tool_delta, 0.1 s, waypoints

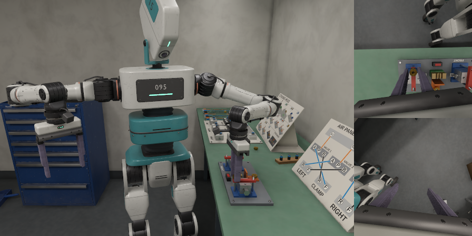R -384 394 735, 0 100 0, -77 0 -63, 100. L 228 512 866, 0 100 0, -10 0 99, 31. Base. Camera 602, 0 29 96, 100 2 0

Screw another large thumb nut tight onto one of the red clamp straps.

R500501500500500500501 L500500500500500454483
